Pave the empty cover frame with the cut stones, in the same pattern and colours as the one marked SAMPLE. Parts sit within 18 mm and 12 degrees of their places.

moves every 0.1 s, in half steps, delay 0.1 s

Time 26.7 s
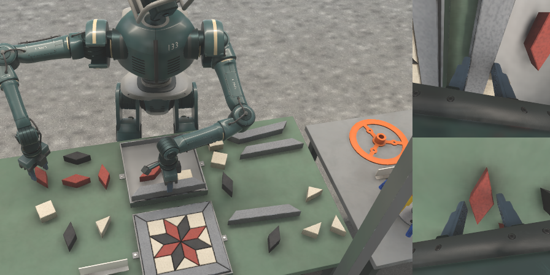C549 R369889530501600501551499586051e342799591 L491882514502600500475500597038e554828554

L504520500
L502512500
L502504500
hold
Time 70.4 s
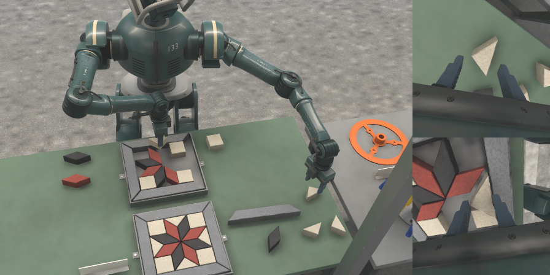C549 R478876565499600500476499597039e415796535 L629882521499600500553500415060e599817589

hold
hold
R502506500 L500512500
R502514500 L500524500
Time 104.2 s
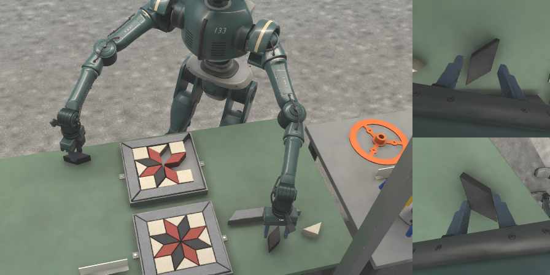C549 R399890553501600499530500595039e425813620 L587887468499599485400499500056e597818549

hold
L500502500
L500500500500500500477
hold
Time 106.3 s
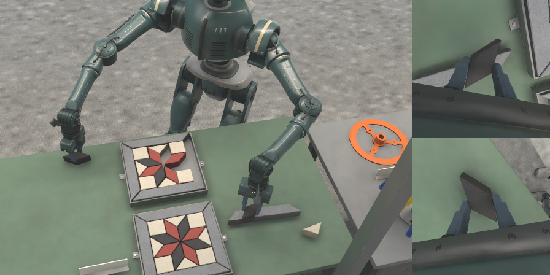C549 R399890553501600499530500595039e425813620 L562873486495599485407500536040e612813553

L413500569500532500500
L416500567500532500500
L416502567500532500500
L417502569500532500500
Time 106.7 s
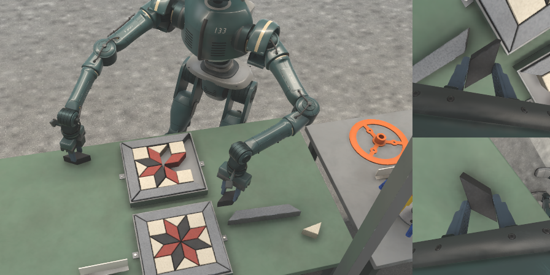C549 R399890553501600499530500595039e425813620 L544873501492599487418500558040e609814552

L417502571502532500500
L419502569502530500500
L417502569500532502500
L417502569500532502500
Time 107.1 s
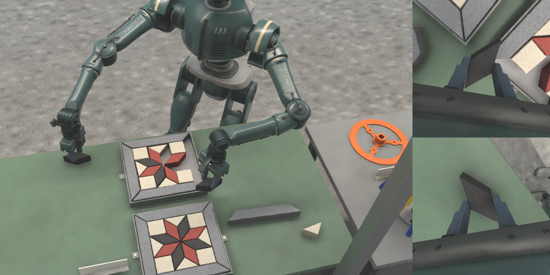C549 R399890553501600499530500595039e425813620 L525874516489599490434500576040e601817550

L419502569500532500500
L426500567500532500500
L432500564500532500500
L442500552500530500500
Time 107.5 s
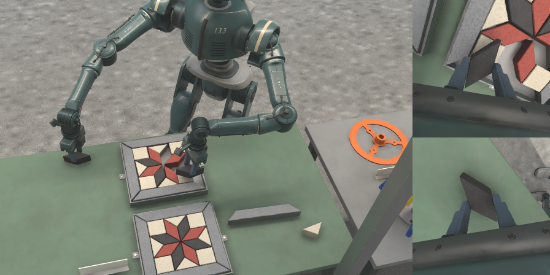C549 R399890553501600499530500595039e425813620 L508875531487599493455501589040e589819548

L454500542500526500500
L471500527502518502500
L483500515502510502500
L492500508500504500500
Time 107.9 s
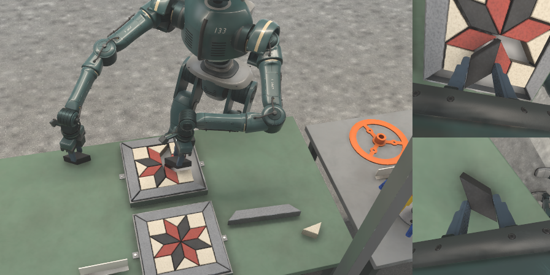C549 R399890553501600499530500595039e425813620 L497875540486599496473500596040e580820548

hold
hold
hold
L502504498
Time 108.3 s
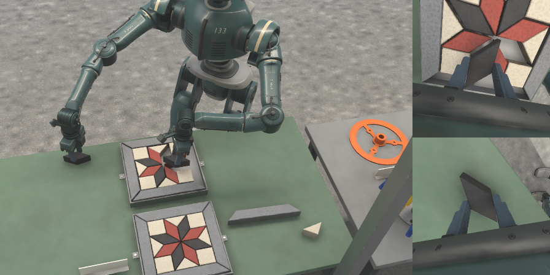C549 R399890553501600499530500595039e425813620 L496875541486599496475500597040e579821548

L502512500
L500520500
L500522500
L500526500
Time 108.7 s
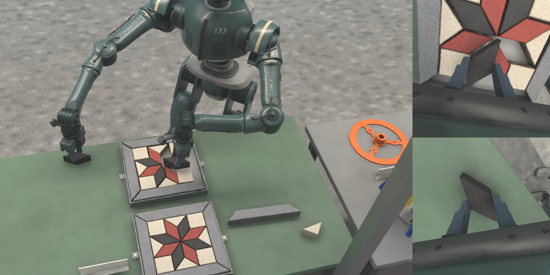C549 R399890553501600499530500595039e425813620 L496879541486599496475500597040e579822548

L500530500500502502500
L500526500
L500520498
L498514498
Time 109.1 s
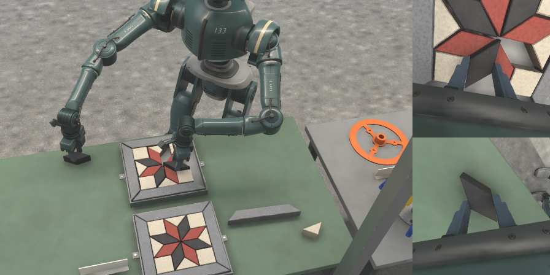C549 R399890553501600499530500595039e425813620 L496885541485599496476500597040e580825549

L500508500
hold
L500500502500500500510
L500500500500500500507
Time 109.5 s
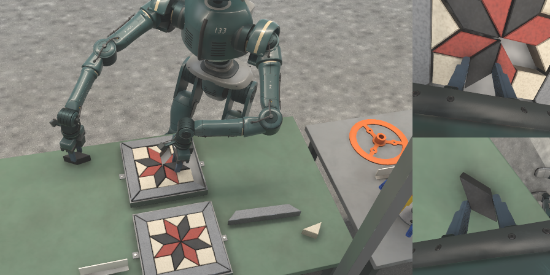C549 R399890553501600499530500595039e425813620 L496887541485599496476500597040e579826549

L500500500
hold
hold
hold
R500486500 L500488500
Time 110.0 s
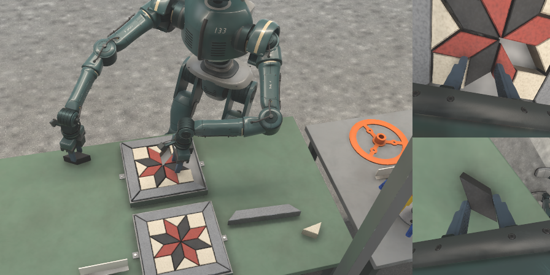C549 R399890553501600499530500595039e425813620 L496887541485599496476500597047e579826549

R500468500 L502476498500500500504
R502450500 L514468493
R506440502 L531468485498498498508
R514442501500492500500 L551476474498496496500
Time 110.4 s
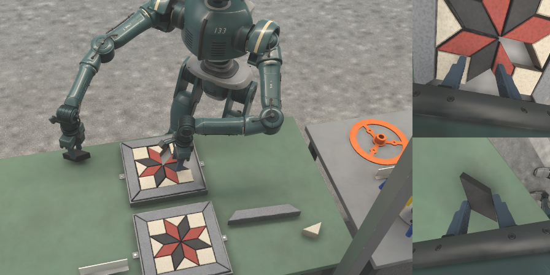C549 R399884553501600499530500595039e422810622 L498882540485599496476500597051e581824549

R526454501500482500500 L569484462498496496505e558476498
R542472504500476500500 L586492455498496496500
R556484504500472500500 L596498451498496496500
R564494504500472500500 L598500450498498496500
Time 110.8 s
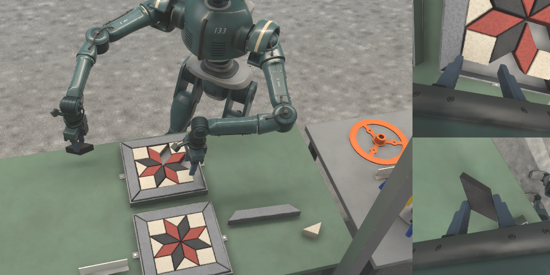C549 R405874554501600499519500598039e417803626 L512878532488599494473503596060e593819548

R572498505500470500500e494486506 L600502448498496496500
R572500505500470500500e498486502 L598502450498496496500
R574500505500472498500 L600502450498496494500
R574500503500472498500 L600500450496496494500
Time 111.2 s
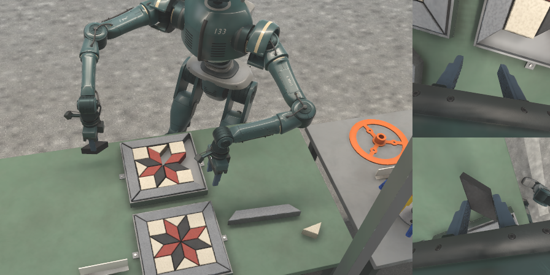C549 R418874555501600499499501600039e416800628 L531879523490599493471504595060e609816553

R574500503500470500500 L600502448498496496500
R572498503500470500500 L598502450498496496500
R572500505500470500500 L598502450498496496500
R574502505500472500500 L600502450498496496500
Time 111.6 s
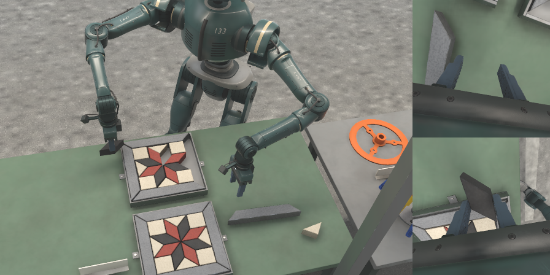C549 R436874556501600500474500597039e417800626 L556879510494599491468507594060e620812558

R574502505500472500500 L600502450496496496500
R574500505500470498500 L600502450496496496500e523484515
R572500505500470498500 L598502450498496494500
R572502505500472500500 L598500450498496494500
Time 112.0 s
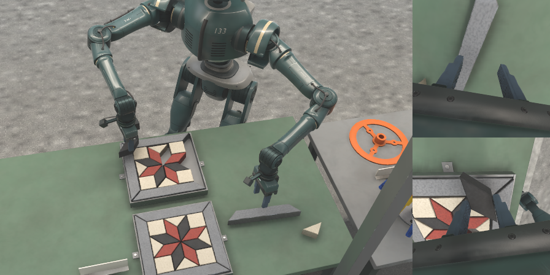C549 R452875557501600500453501588039e420800622 L579879499497599489465510593060e627810562

R572502505500472500500 L598502452498496496500
R574502505500470500500 L602502450496496496500
R574502505500470500500 L598502452496498496500
R568502504500470500500 L594502453498496494500
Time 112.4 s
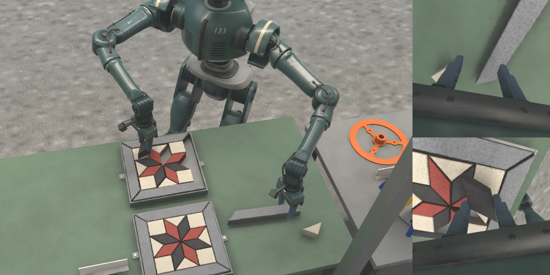C549 R468875558501600500434501575039e426800617 L600880488501599488463512592060e628809563

R562502504500472500500 L586502457498496494500
R552502504500474500500 L571502465498498496500
R542500504500476500500 L557500472498498496500
R528500503500482498500 L537500479498498496500
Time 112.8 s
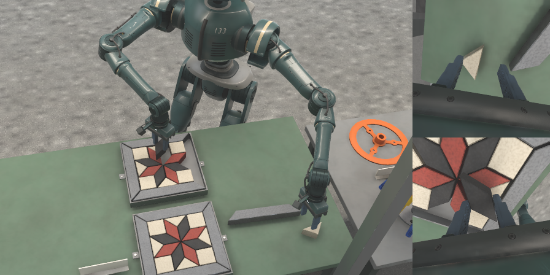C549 R482876559501600500420501559039e432801612 L619880479504599487461514591060e624811560

R516500501500490498500 L522500489498498498500
R506498500500496500500 L510500494
hold
hold
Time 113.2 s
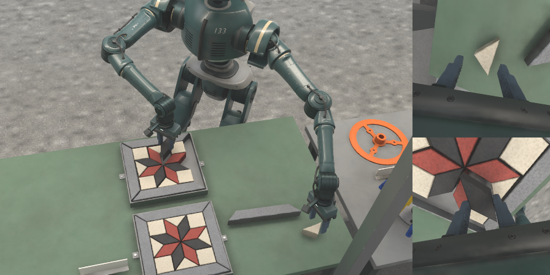C549 R486876559502600501414501552039e435801610 L625880477505599486460515590060e621811558

hold
R498506500 L500514500
R498514500 L500530500
R500520500 L500540500
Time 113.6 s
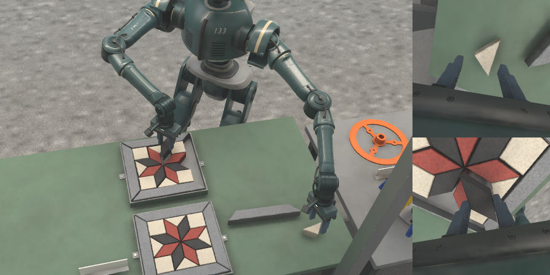C549 R486877559501600500414501552039e435802610 L625881477505599486460515590060e621812558

R500522500 L500538500500500500491
R500526500 L500528500
R498530500 L502518500500500498471
R498526500e506506496 L500508500
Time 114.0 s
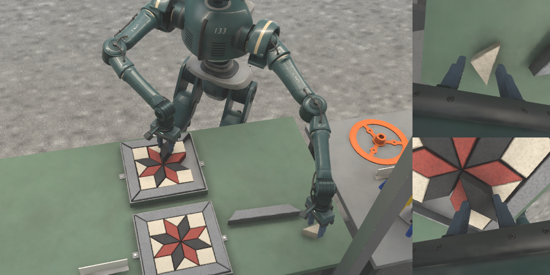C549 R486881559501600501414501552039e435805610 L625889476505599486460515590053e617815557

R498522500
R500514500
R498508500
R498502500
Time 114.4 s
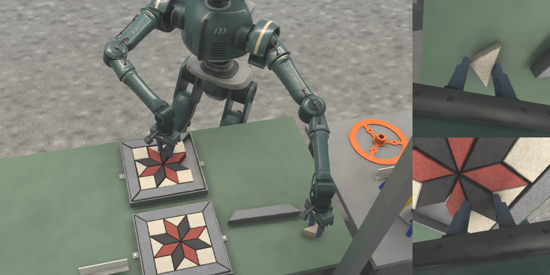C549 R486887559501600501414501552039e436806610 L625890476506599486460515590040e617816557

R500500500500500500510
R500500500500500500507
hold
hold
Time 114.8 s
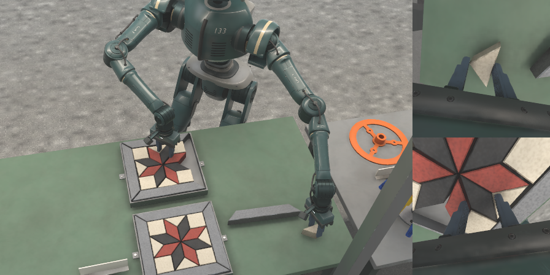C549 R486887559501600501414501552045e436807610 L625890476506599486460515590040e617816557

hold
hold
R500488500 L500486500
R500476502500500500507 L500468500
R494466508 L498450502
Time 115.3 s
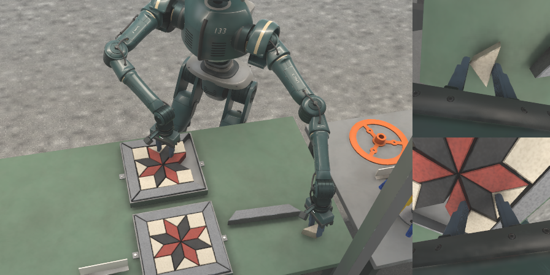C549 R486887559501600501414501552046e436806610 L625889476506599486460515590040e617815557

R486464513500500500515 L492440504500502500500
R475468523 L480444509500510500500
R467474535500500500523 L465456517500518500500
R458482543 L445472528500528500500
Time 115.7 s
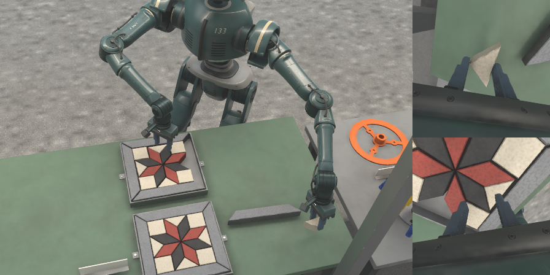C549 R483880561501600500414501552046e431801613 L624879477506599486462515591040e623810559

R452488548 L429484537500534500500
R450488550502502500500 L416494545500534500500
R450488550 L410500549500534502500
R450490550 L406502551502536502500
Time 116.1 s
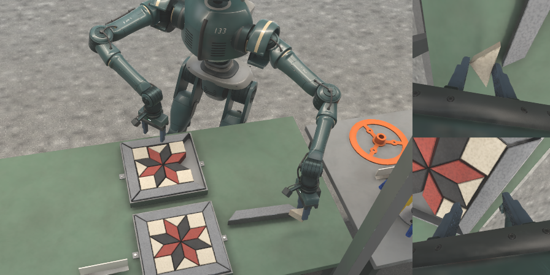C549 R473876572501600500415501552069e421798622 L608873485503599484486516598040e630807564

R450490550 L404500551502536500500e504492504
R448490550 L404500553500536500500
R450488550 L406500555500536502500
R452488550500502502500 L408504555502536500500
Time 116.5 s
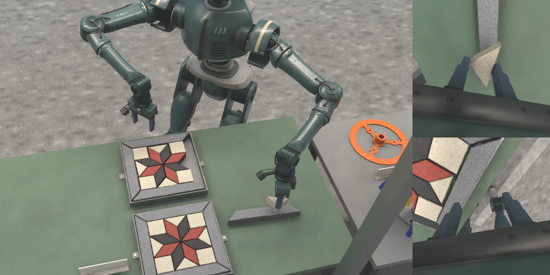C549 R463874582502600501415501552069e411796635 L590874494500599484509516598040e631806565

R450488550 L406502555502536500500
R450490550 L406500555500534500500
R450490550 L408500555500534500500
R450488550e481488569 L406502557502536500500
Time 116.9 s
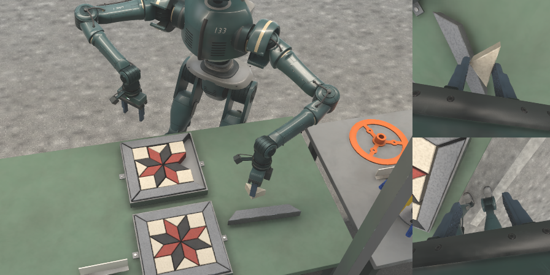C549 R451871594501600500415501553069e404794650 L567874508495599485538516591040e628808563

R450488550 L408502557500536500500
R450488548 L408502559500536502500
R450490550502502500500 L408502559500536502500
R450490550 L410500559500534500500e445508470
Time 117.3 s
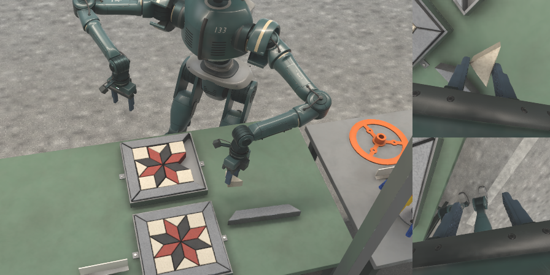C549 R439868605501600500415501553069e400793667 L546875520491599487562516577040e620811557

R450488550 L410500559500534500500
R450488550 L410502559502536500500
R452488548 L414502559502534500500
R454490546 L418502557500534500500
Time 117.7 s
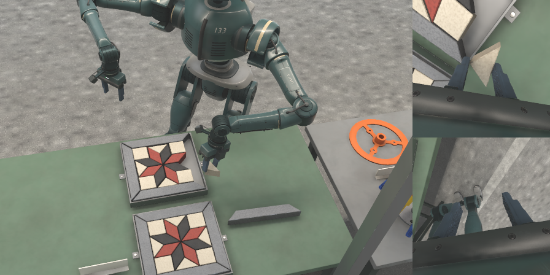C549 R429866616501600501416501554069e400794684 L526875533488599490580515558040e606814551

R458492543500502500500 L424502553500534500500
R465492535 L438502546500532500500
R471494527 L451500536500530502500
R481496517 L467498523500522502500
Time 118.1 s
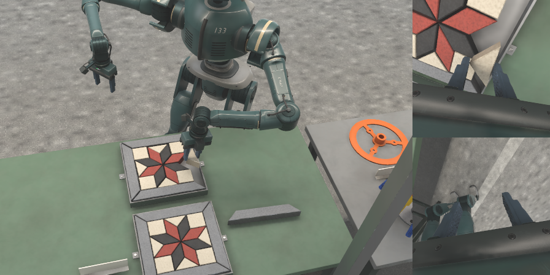C549 R419864626502600500416501555069e403796698 L509876545487599494592515535040e592817548

R490498510 L482498513500512500500
R496498504 L492500508500506500500
L498500502
R500500500
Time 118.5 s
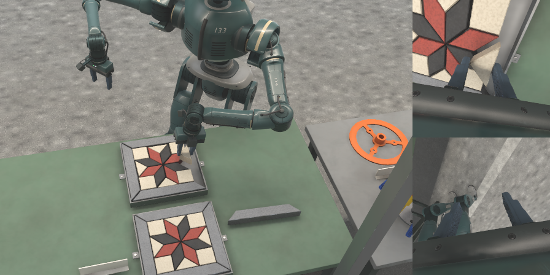C549 R417863628501600500416501555069e405797702 L504876548486599495596515524040e587818547

hold
hold
L500506500
L502514500
L500520500
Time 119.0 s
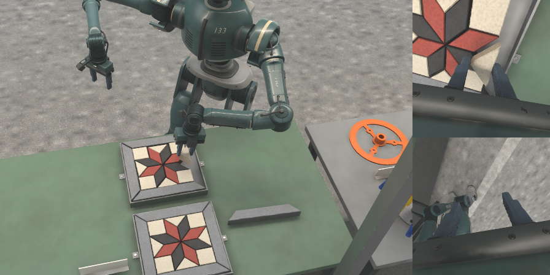C549 R417863628501600501416501555069e405797702 L504877549485599495596515524040e587818547

L500524500
L498528500
L496530498
L494526498
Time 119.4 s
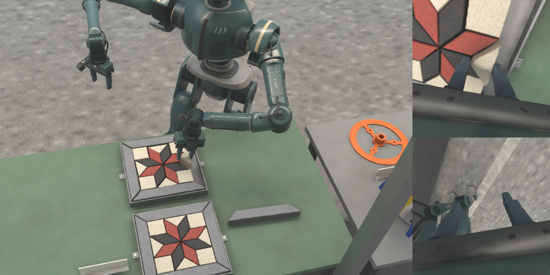C549 R417863628501600501416501555069e405797702 L504883548486599495596515524040e587820548

L496522498
L498514498
L498508500
L500504500
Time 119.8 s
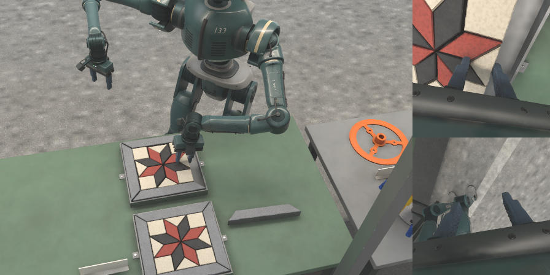C549 R417863628501600501416501555069e405797702 L503887548485599495596515524040e586823549

L500502500500500498510
L500500500500500498507
hold
hold
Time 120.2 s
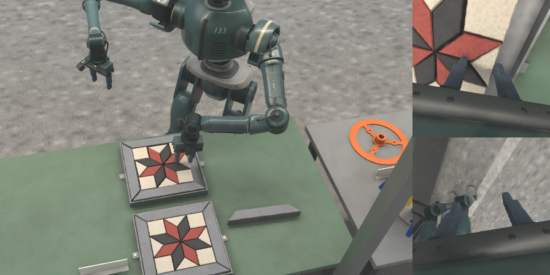C549 R417863628501600501416501555069e405797702 L503888548486599495596514524047e585823549

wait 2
L500492500
L500482500500500500504
L502472498
L506466496500498500508
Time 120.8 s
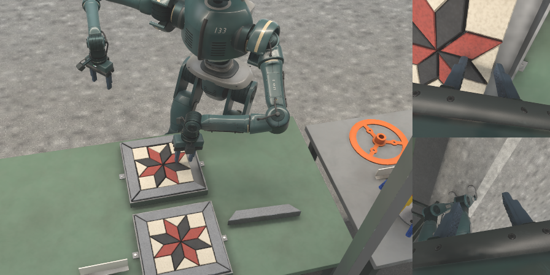C549 R417863628501600501416501555069e405797702 L503885548486599495596515524050e585822548

L516468489500490500500
L527474477502480498503
L543486466502470496500
L556494456502464496500
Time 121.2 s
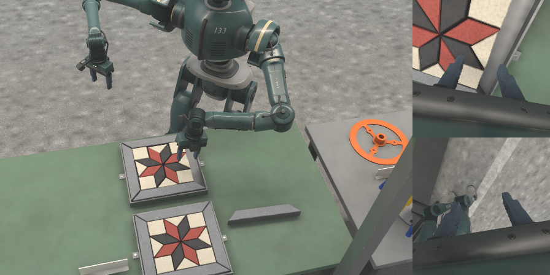C549 R417863628501600501416501555069e405797702 L508879544487599494593514534058e589819548

L568498448502464498500
L572500445502464498500
L572502447502464496500
L572504447502464496500
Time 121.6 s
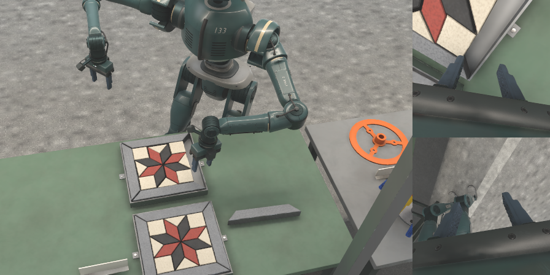C549 R417863628501600501416501555069e405797702 L523878533491599493580511559058e600817550

L572504449502464496500
L572504449502464496500
L572504449502464498500
L572504451502464498500
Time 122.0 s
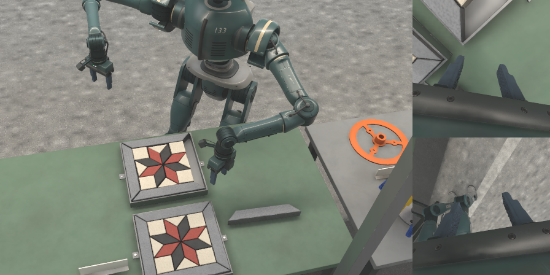C549 R417863628501600500416501555069e405797702 L539879522495600493561508579058e610815553

L572504453504462498500
L570504453504464498500
L568504452502464498500e520490509
L568504452502464498500e516488507
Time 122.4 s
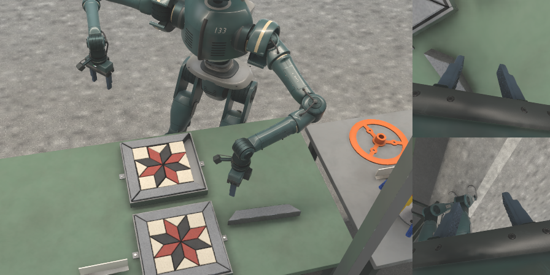C549 R417863628501600501416501555069e405797702 L555880511498600495537505593058e616813556

L568504452502464500500
L566504454504464500500
L560504458504464498500
L555504462504464498500
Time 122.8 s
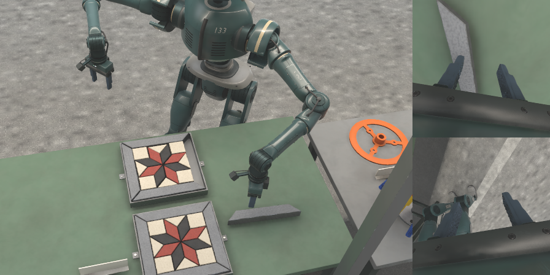C549 R417863628501600500416501555069e405797702 L570881501499600498509502600058e619812557

L545504470502466500500
L535504475502470500500
L523502485502480500500
L510500492500488500500
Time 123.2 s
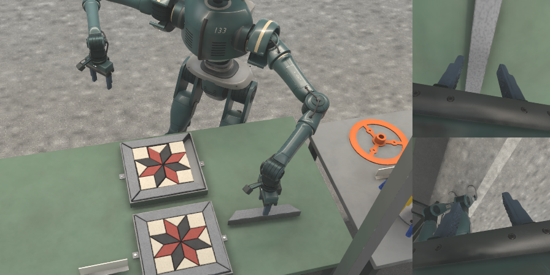C549 R417863628501600501416501555069e405797702 L578882495500600500487500599058e619812557

L506500496
L502500498500498500500
hold
hold
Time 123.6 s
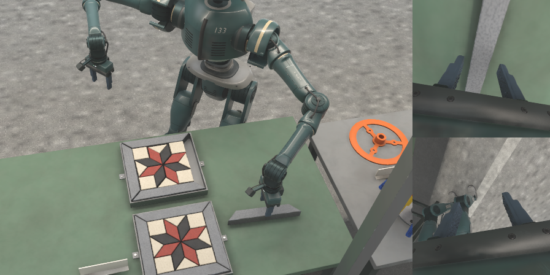C549 R417863628501600501416501555069e405797702 L580882494500600500481500598058e619812557

hold
L500512500
L500524500
L500530500
L500528500500500500491
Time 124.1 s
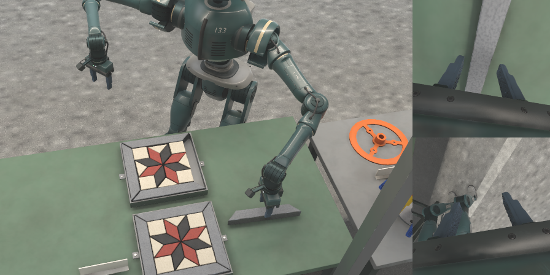C549 R417863628501600501416501555069e405797702 L580884494500600500481500598058e618813557

L500520500
L500514500
hold
hold
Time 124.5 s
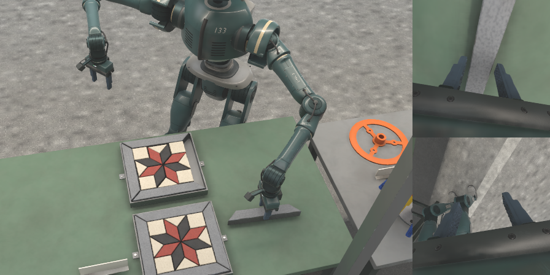C549 R417863628501600501416501555069e405797702 L580889494500600500481500598049e617815557

L500500500500500500477
hold
hold
L500500500
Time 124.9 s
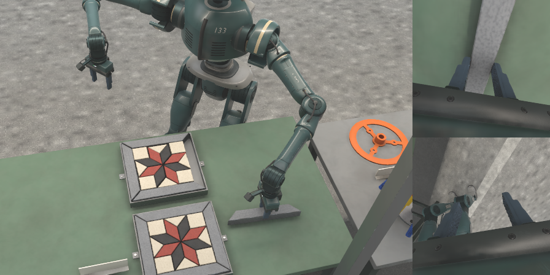C549 R417863628501600501416501555069e405797702 L580889494500600500481500598038e617815557

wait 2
L500486500
L500468500
L498444500
L494428504498498500500
